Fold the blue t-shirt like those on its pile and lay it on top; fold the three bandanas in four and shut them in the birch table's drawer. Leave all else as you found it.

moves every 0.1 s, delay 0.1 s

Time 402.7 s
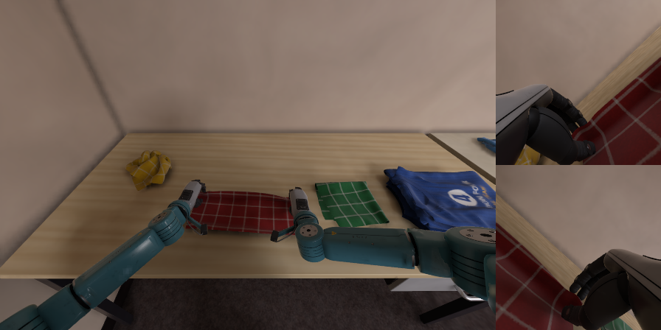C540 R540635353506583555509444583023t515528624i521566625m504566625e598580280 L458635362506583556492556417025t515473624i521434626m504433625e408604257 E500540

R500490497496500500500t500496500i500504500m500504500 L500490496495500501500i500497500m500497500
R500490496496500500500t500495500i500505500m500505500 L499489496495500501500t500504500i500496500m500496500
R500489496495500501500t500496500i500504500 L500489495495501500500t500504500i500496500m500496500
R499489496495500501500t500495500i500505500m500504500 L500489495496500500500t500505500i500495500m500496500
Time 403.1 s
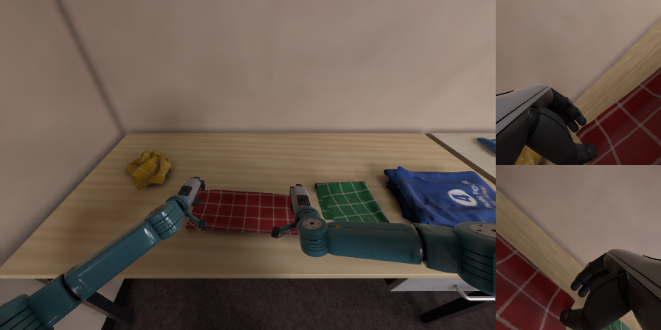C540 R540631351505586550509450586033t515523624i521571625m504571625e600577280 L458631359505587550491550414033t515477624i521429626m504429625e404600259 E500540

R499492496496500500500m500503500e503491503 L500492496497500500500m500497500
R500496498i500502500 L500496499498500500500
hold
hold
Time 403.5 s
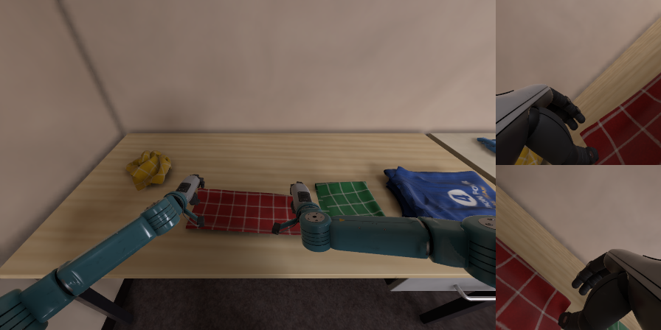C540 R540629350505588547509453588040t515520624i521574625m504574625e601575281 L458629358505588547491547412040t515480624i521425626m504426625e403599260 E500540

hold
R502497499499497500500 L498497497499502501500
R503493499497493500500m500501500 L497493493497504501500t500501500
R505488498495489499500 L495488488496506501500
R506486497494487499500t500499500i500501500 L494486485495508501500i500499500m500499500
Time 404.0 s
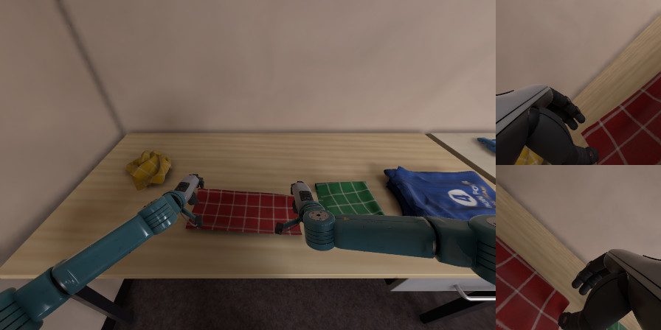C540 R541627350503589545503455589040t515519624i521574625m504575625e605571280 L457627356506589544488545411040t515481624i521425626m504426625e399596260 E500540

R507484496494486499500 L494484484494509502500
R507484496494485500500t500499500m500501500 L494484484493509502500t500501500m500499500
R507484496494485499500 L494484483493509502500
R506484496493485499500t501499500i500501500e515474493 L494485483494510501500i500499500m500499500
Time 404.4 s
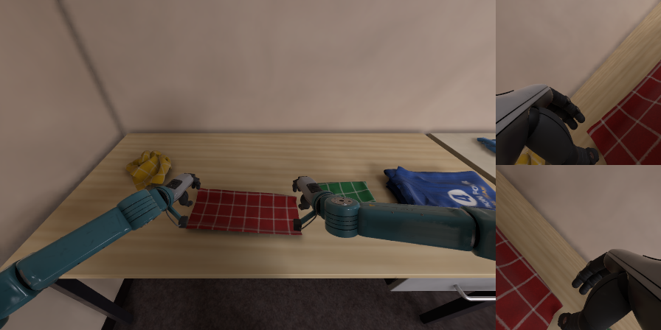C540 R544621348495593537484463592042t515519624i521575625m504576625e614562276 L454621349509593536475537410042t515481624i521425626m504425625e390587260 E500540

R506484497493485499500e513472494 L494484484494510501500
R506485497494486500500e511474494 L494484485494509501500
R506488497495489500500t500499500 L495488487495507501500
R504491498496492500500 L496491491496505501500
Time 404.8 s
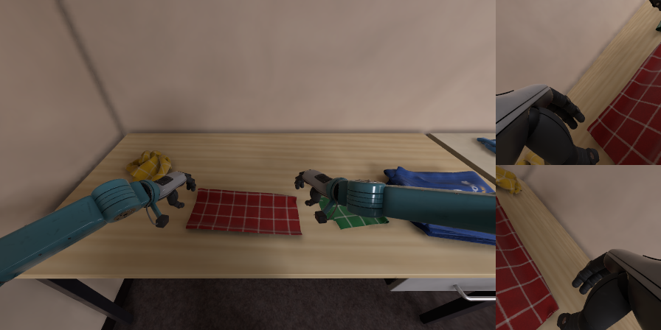C540 R546615346490596527464471589043t515518624i521576625m504576625e618552273 L452614342511596527463529412043t515482624i521424626m504424625e383578259 E500540

R502495500498495500500 L498495495
hold
hold
hold
